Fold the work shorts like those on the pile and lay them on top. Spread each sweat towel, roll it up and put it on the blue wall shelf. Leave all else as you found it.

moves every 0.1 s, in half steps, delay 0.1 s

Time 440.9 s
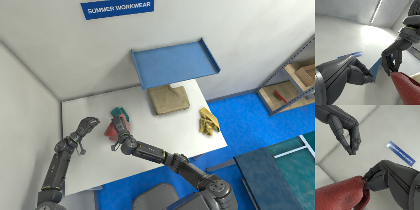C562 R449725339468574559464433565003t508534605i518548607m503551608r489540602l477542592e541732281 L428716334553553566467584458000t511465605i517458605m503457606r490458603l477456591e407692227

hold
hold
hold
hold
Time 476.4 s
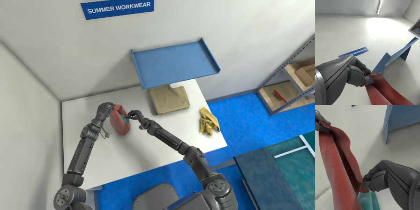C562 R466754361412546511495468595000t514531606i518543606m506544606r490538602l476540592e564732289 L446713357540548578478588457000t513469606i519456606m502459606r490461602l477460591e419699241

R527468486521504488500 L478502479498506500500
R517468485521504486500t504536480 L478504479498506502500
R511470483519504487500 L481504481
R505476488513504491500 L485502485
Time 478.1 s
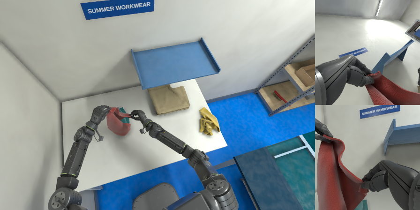C562 R469748359417552521494455589000t514531606i518543606m506544606r490538602l476540592e569734286 L441714353543549576476587457000t513469606i519456606m502459606r490461602l477460591e416697239

hold
hold
hold
hold
hold
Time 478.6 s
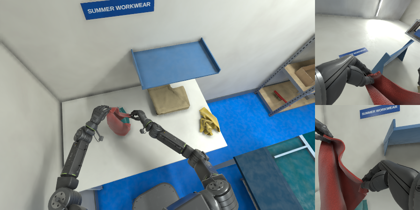C562 R469748359418552521494455589000t514531606i518543606m506544606r490538602l476540592e569734286 L441714353543549576476587457000t513469606i519456606m502459606r490461602l477460591e416697239

hold
hold
hold
R501488492506502496500e505494508 L495500492500502500500
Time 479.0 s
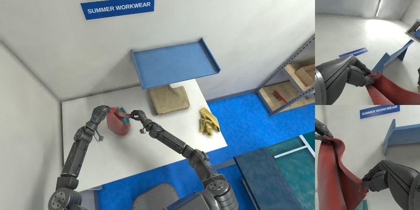C562 R469748359418552521494455589000t514531606i518543606m506544606r490538602l476540592e569734286 L441714353543549576476587457000t513469606i519456606m502459606r490461602l477460591e416697239

R503476486511502489500e509494507 L487504487498504500500
R505468482517504485500e513496507 L481504483
R505466480519504485500 L479504481498506502500
R505466482519504485500 L479504481
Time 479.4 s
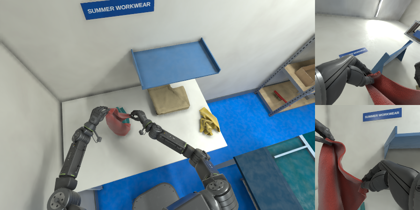C562 R470744357422556527492449586000t514531606i518543606m506544606r490538602l476540592e571734287 L438715351544550574475587457000t513469606i519456606m502459606r490461602l477460591e415696238

R505466482519504485500 L481506481498506502500
R505466482519506485500 L481506481
R505468484519506485500 L481506481498506502500e496486502
R503470486519504485500 L480506479
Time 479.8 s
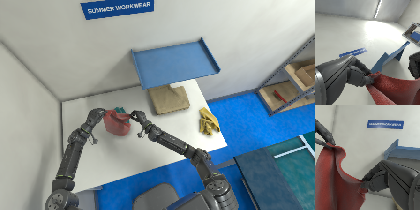C562 R471739355428560535490441580000t514532606i518543606m506544606r490538602l476540592e572734287 L434716348546551573473586457000t513469606i519456606m502459606r490461602l477460591e414695237

R503472486519502483500 L480506479498504502500
R501474488517500483500 L481506481498504502500
R501476488517498483500 L481508481496506502500
R497476488517496483500 L481508481
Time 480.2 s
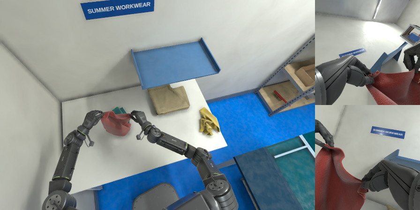C562 R471735353434563542484434574000t514532606i518543606m506544606r490538602l476540592e573732289 L431718345547552571471585457000t513469606i519456606m502459606r490461602l477460591e413694236

R497478488517494481500 L481508481498504502500
R495480488517494481500 L481508481498504502500
R493480488515494481500e502476528 L481508481498506502500
R491480489515494481500 L481508481
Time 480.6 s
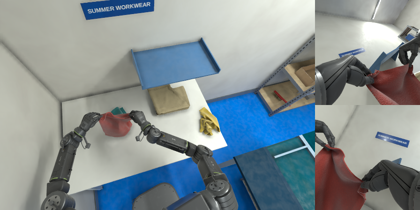C562 R470732351440565546475430567000t514532606i518543606m506544606r490538602l476540592e574730292 L427720343549554569469584457000t513469606i519456606m502459606r490461602l477460591e412693235

R489480489515494481500 L481508481498506500500
R487482487517494481500 L481510481496504502500
R487482489517494481500 L483510481496504502500
R485484487517494481500 L481510483498504502500
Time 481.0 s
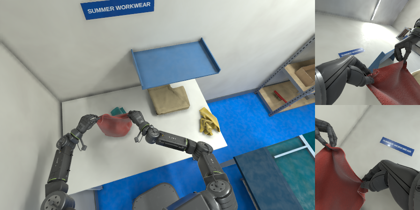C562 R468729350446567550465428559000t514532606i518543606m506543606r490538602l476540592e573726296 L424722340550555567467583456000t513469606i519455606m502459606r490461602l477460591e412693235

R485486489515494483500 L483510483498506502500
R487488491513496485500 L485508485
R489490493509496489500 L489506487
R496494494505498492500
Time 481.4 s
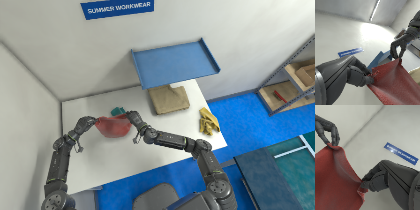C562 R465727349451568554457427553000t514532606i518543606m506543606r490538602l476540592e572724298 L421723338551556565465583456000t513469606i519455606m502459606r490461602l477460591e412694235

R500496496504498496500
R502498498
hold
hold
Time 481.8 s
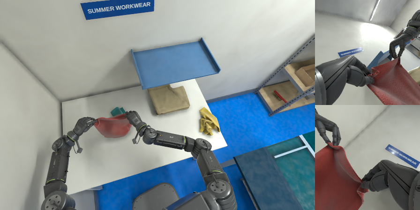C562 R465727348452568555455427551000t514532606i518543606m506543606r490538602l476540592e571724299 L420724337551556565465583456000t513469606i519455606m502459606r490461602l477460591e412694235

hold
hold
hold
hold
hold
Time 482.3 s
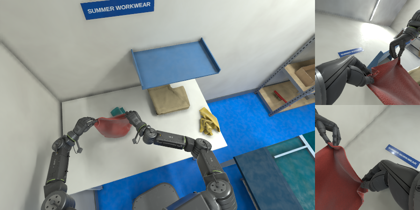C562 R465727348452568555455427551000t514532606i518543606m506543606r490538602l476540592e571724299 L420724337551556565465583456000t513469606i519455606m502459606r490461602l477460591e412694235

hold
hold
hold
hold
hold
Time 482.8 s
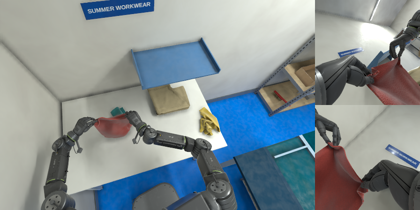C562 R465727348452568555455427551000t514532606i518543606m506543606r490538602l476540592e571724299 L420724337551556565465583456000t513469606i519455606m502459606r490461602l477460591e412694235

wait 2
R505506488 L507504485498498500500
R508516475500502500500 L510514473498496502500
R513530459e511520479 L515526455498492502500
R516538445500502500500 L518534441496490502500
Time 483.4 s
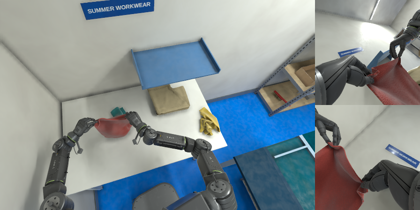C562 R466728347452568555455427551000t514532606i518543606m506543606r490538602l476540592e572726297 L421725335550557565465582455000t513469606i519455606m502459606r490461602l477460591e409694230

R517548437500502500500 L521540432496488502500
R519550434500502498500 L525544430494488504500
R519552434498504498500 L525548432494488504500
R519554436 L523550434494488504500
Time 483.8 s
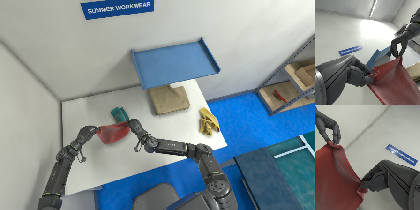C562 R468736336453569555455427552000t514532606i518543606m506543606r490538602l476540592e575731290 L424732325544559567467581451000t513469606i519456606m502459606r490461602l477460591e404697216

R519556436e515528457 L523552434496490502500
R520556438500502500500e515526459 L521552436496490502500
R520556438500502500500e515524457 L521554436496490502500
R520556438500504500500e513526455 L522556438494490502500
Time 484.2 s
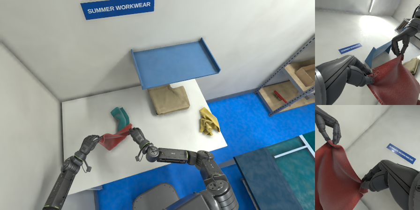C562 R471746326454569556456428553000t514532606i518543606m506543606r490538602l476540592e578736283 L427741314539561569470579446000t513469606i519456606m502459606r490461602l477460591e404701205

R520556438 L522558440494490502500
R518558439498502498500 L522558442496490502500
R518558441498502498500 L520558442496492502500
R518560443 L520560442496492502500
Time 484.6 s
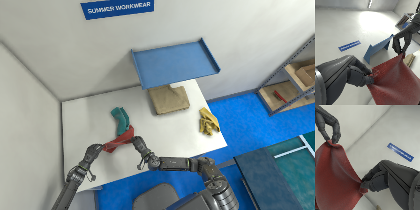C562 R474755316455570556456428555000t514532606i518543606m506543606r490538602l476540592e581740275 L430751305534564569472577443000t513469606i519456606m502459606r490461602l477460591e405706197

R518562443500504500500 L518562445494492502500
R518562441500504500500 L520562444494490502500
R518560441e505512462 L520562446496490502500
R518560441498502500500 L520562444496490502500
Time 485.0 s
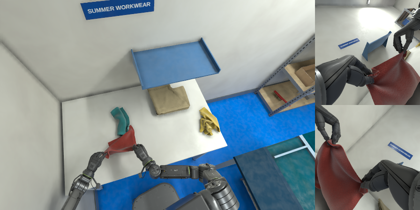C562 R477766307457570557457429556000t514532606i518543606m506543606r490538602l476540592e582743267 L433762295530566569474575439000t513469606i519456606m502459606r490461602l477460591e407710190

R520560442498502498500 L520562446496490502500e518522471
R520560442 L520562446494492502500
R520558440500502498500 L518562447496492502500
R520558440500504500500 L518564445496494502500
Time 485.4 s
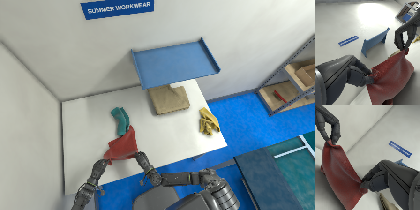C562 R480776297458571556457429557000t514532606i518543606m506543606r490538602l476540592e582744261 L435772287525568569477573436000t513469606i519456606m502459606r490461602l477460591e410714185

R520558440 L518564445
R518558441 L516564445496496502500
R518560441500502500500 L516564447
R518558441500502500500 L516564449496496500500
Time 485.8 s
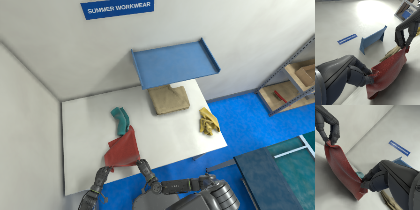C562 R482786287458571557459429557000t514532606i518543606m506543606r490538602l476540592e581746255 L438783277523569568478572434000t513469606i519456606m502459606r490461602l477460591e414718182

R520558440500504500500 L516564449496496500500
R520556442 L516562449496496502500
R518550449 L515554455498496502500
R513538461 L511542463
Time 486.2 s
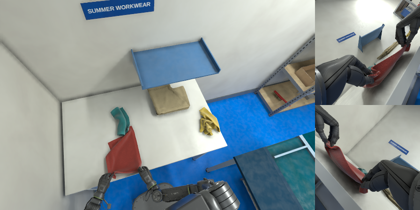C562 R485795278459570558460429558000t514532606i518543606m506543606r490538602l476540592e579747249 L440794269521571568479571433000t513469606i519456606m502459606r490461602l477460591e418722180

R508522475 L508524477
R505510488
hold
L502500500
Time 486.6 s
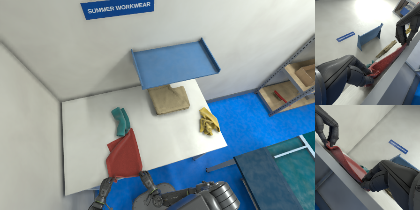C562 R486799274460570558460429558000t514532606i518543606m506544606r490538602l476540592e578747247 L441798265520571568480571432000t513469606i519456606m502459606r490461602l477460591e420724179

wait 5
L502500502
hold
hold
hold
R502502500500502500500t503535481i497480490r500501500 L504494500t504464480i497522489l500500501
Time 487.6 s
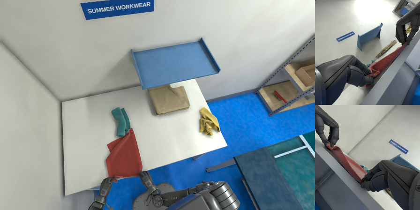C562 R486799274460571558460429558000t514532606i518543606m506544606r490538602l476540592e578747247 L441798266520571568480571432000t513469606i519456606m502459606r490461602l477460591e420724179

R500504502t501523489i498491496m498499497r498509502l498507502 L504492500t503476489i498511495m501500498r499492502l497493502
R498504502t499496499i500515502m499516500r498521503l498518503 L506492500t500503498i500486501m500484500r498476502l497478503
R498504502t499476499i500526500m498524500r499531500l501530500 L506492500t500523499i500474500m500472500r499469500l499471501
R496504502t500471500i500525499m499526500r500522499l502526498 L506492498t500529499i499477499m501476499r500478499l503475498
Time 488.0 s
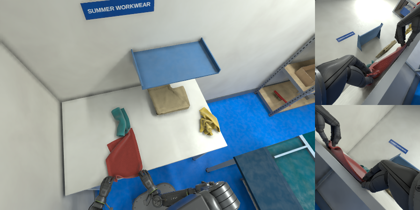C562 R486800274460571558460429558017t513527605i518556607m504557606r488558605l474558595e577747247 L441797266520571568480571432016t513473604i518444607m502444606r488441604l473440595e420723179

R498504502i500518497r502511498 Lt500523500i499482498m501483499r502491498l503486497
R498504502t500491499i500508498m500507499r501507499l501507498 L504496496i500493498r501494499l502494498
R496504502i500503500r501505499 L504494498t500503500i500497500
R496504502500502500500 L504494496l500496499
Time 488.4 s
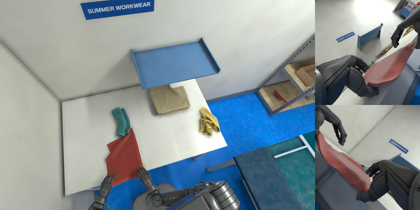C562 R485801275460571559460429558055t513506604i518573605m504573605r489572603l477574592e576747247 L442797265520571568479571432055t513495604i518427605m503427605r489428603l477429593e419723178

R496504502 L506494496t500499500
R498502504i500499500 L506494496
R498502504
R498502504 L504494498l500499500
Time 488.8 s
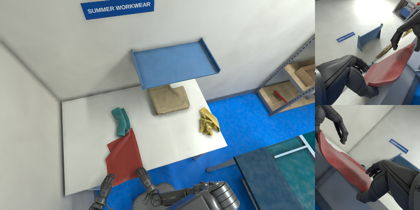C562 R484801275461571559460429559055t513506604i518573606m504573605r490573602l477575592e574748247 L442796265520571568480571432055t513494604i517427606m503427605r489427603l477426592e419722177

R498504502 L504494498
R498504502 L506494498
R498504502 L506494498
R498504502 L506494496
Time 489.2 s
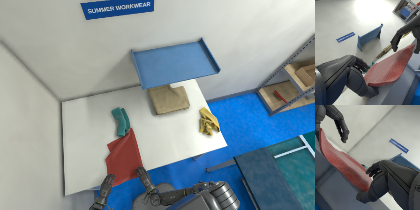C562 R484802276461571559461429559055t513506604i518573605m504573605r490573602l477575592e573748247 L443795264520571568480571432054t513494604i517427606m503427605r489427603l477425592e419722177

R498504502 L504494496
hold
R500500500500502500500
hold
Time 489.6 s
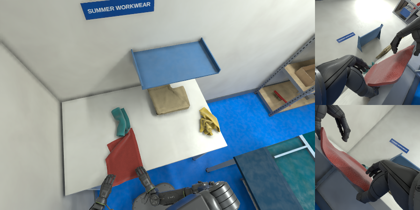C562 R483803276461571559461429559055t513506604i518573605m504573605r490573602l477575592e572748247 L443795264520571568480571432054t513494604i517427606m503427605r489427603l477425592e419721176

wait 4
R504500502
hold
hold
hold
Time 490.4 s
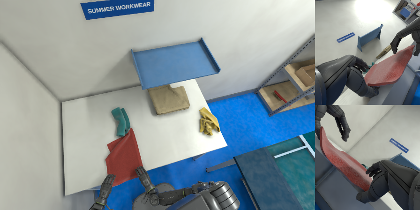C562 R483803276461571559461429559055t513506604i518573605m504573605r490573602l477575592e572748247 L443795264520571568480571432054t513494604i517427606m503427605r489427603l477425592e419721176

L508488501502494500500t500497500i500501500m500503500r500502500l500502500
L512478505502486500500t500495500i500503500m500505500r500505500l500504500
L517464513506476500500t500495500m500505500l500503500
L518454521506470500500t500495500i500503500m500505500r500505500l499500499
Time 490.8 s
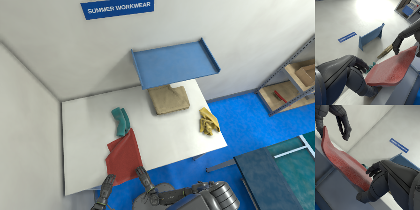C562 R483803276461571559461429559055t513506604i518573605m504573605r490573602l477575592e572748247 L444792265516570570484571432047t513490604i517429606m503431605r489431603l478431593e420722173

L515454535506468500500t500496500i500503500m500505500r500505500l499498498e530518472
L508460550502468500500t500496500i500504500m500505500r500505500e533526484
L499470568498474498500t500496500i500504500m500505500r500506500l499494498
R502500500 L492478581494482498500t500496500i500505500m500505500r500506500
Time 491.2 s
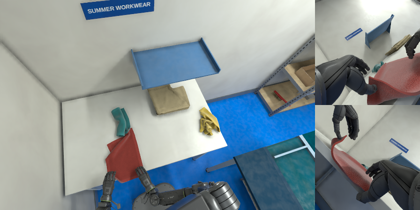C562 R483803276461571559461429559055t513506604i518573605m504573605r490573602l477575592e572748247 L445785273503569572497573431037t513486605i517434606m503438605r489437603l477429592e425726170

L488482589494488500500t500496500i500506500m500505500r500506500l500496500
L485484593494490500500t500496500i500506500m500505500r500506500
L483488593494490500500t500496500i500507500m500505500r500506500
L481490594492490501500t500496500i500507500m500505500r500506500
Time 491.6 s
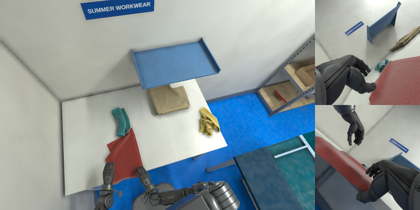C562 R483803276461571559461429559055t513506604i518573605m504573605r490573602l477575592e572748247 L442783288499571570501570429026t513481605i517441606m503444605r489445603l477425592e430732177

L481492592490488501500t500496500i500507500m500505500r500506499
L481486596488490501500t500496500i500507499m500505500r500506499
L478486588482492501500t500496500i500507499m500505500r500506500
L477498572472492498500t500496500i500506500m500505500r500505500
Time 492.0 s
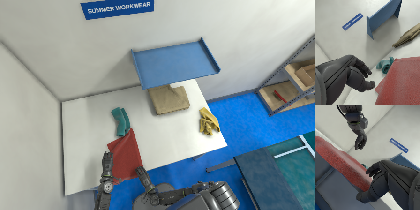C562 R483803276462571559461429559055t513506604i518573605m504573605r490573602l477575592e572748247 L438780305495575566505566425014t513476605i517450605m503450605r489452602l477425592e450744188

L474512556462490495500t500496500i500504500m500505500r500505500
L472514554457490493500t500495500i500505500m500505500r500504500e577502617
L468510556458490495500t500495500i500505500m500505500e526490608
L466506557460490497500t500495500e493482599
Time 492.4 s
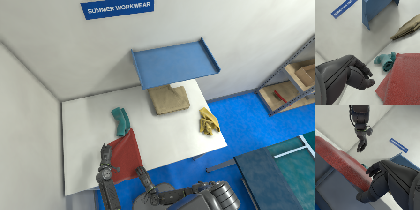C562 R483803277461571559461429559055t513506604i518573605m504573605r490573602l477575592e572748247 L434783314496588548510548413003t513471605i517455606m503456605r489457602l476425592e467747207

L471504546466492498500t499495500e480480582
L479500536472494498500t499495500e478480562
L485498521482496499500t500495500
Lt501493497i500505498m500502499
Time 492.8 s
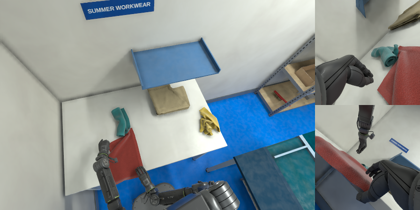C562 R483803276461571559461429559055t513506604i518573605m504573605r490573602l477575592e572748247 L429784321496595532513532406000t512466605i517457606m503458605r489458602l476425592e464744218

L498498502t501488495i500508497m500503498
Lt501492497i500506498m500502499
Lt501496499i499503499m500501500
Lt501497499i499503499
L502500498
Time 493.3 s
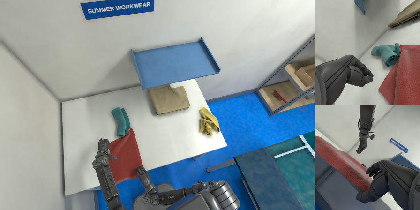C562 R483803276461571559461429559055t513506604i518573605m504573605r490573602l477575592e572748247 L429784321495595530514531406000t512465604i518458606m503459605r489458602l476425592e464744219

Re505508508 L502506498e498508500
R502496498e513516509 L502516498e498518500
Re519528507 L500528498e498530500
R500496498e522536504 L500534498e498538500
Re524542502 L500540498e500544502
